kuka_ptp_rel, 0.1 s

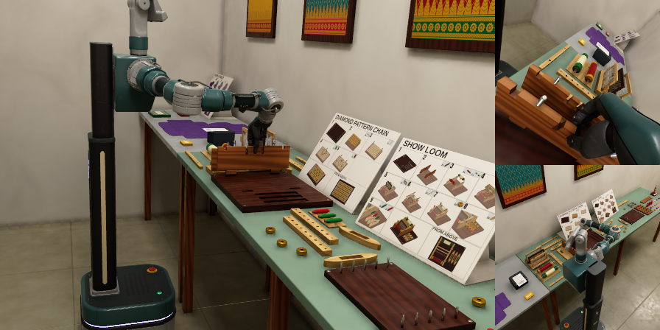R joints 65 77 -68 93 121 -80 -80, 449 -327 927, 1 1 -100, -2 100 1, 7, tips 15 36 125, 23 58 126, 6 58 126, -10 43 56, -22 41 51. Torso joints 672. Base. Camera -195 -2113 1348, 32 92 -25, 95 -32 5

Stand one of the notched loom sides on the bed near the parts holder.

PTP_REL {A1 -0.13, A2 0.00, A3 -0.02, A4 -0.06, A5 0.03, A6 0.19, A7 -0.23}
GRIP(0.0)
